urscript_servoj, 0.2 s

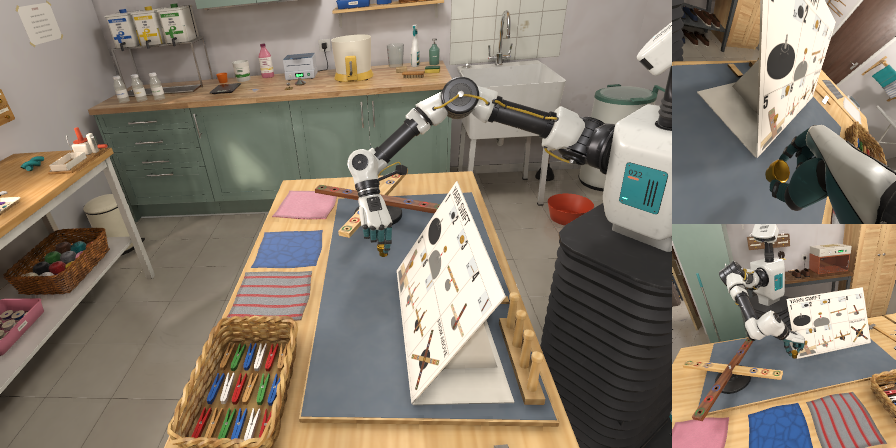R joints -46 130 69 8 61 68, 526 -406 93, 1 1 -100, 37 93 1, 15, tips 16 27 124, 17 68 126, 6 45 62, -10 42 56, -22 42 51. Torso joints 277. Base. Camera 1126 396 770, -43 -74 -51, -83 55 -10
servoj([-0.8090, 2.2755, 1.1998, 0.1414, 1.0624, 1.1786])
rq_move(216)
set_thumb([0.016, 0.027, 0.124])
set_index([0.017, 0.068, 0.126])
set_middle([0.006, 0.045, 0.062])
set_ring([-0.010, 0.042, 0.056])
set_little([-0.022, 0.042, 0.051])
set_torso([0.277])
set_base([0.000, 0.000, 0.0000])

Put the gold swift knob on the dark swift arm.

servoj([-0.8317, 2.2774, 1.1034, 0.0918, 1.2490, 1.0562])
rq_move(255)
set_thumb([0.018, 0.048, 0.118])
set_index([0.018, 0.048, 0.119])
set_middle([0.006, 0.045, 0.063])
set_ring([-0.011, 0.042, 0.056])
set_little([-0.021, 0.041, 0.052])
set_base([0.000, 0.000, -0.0003])
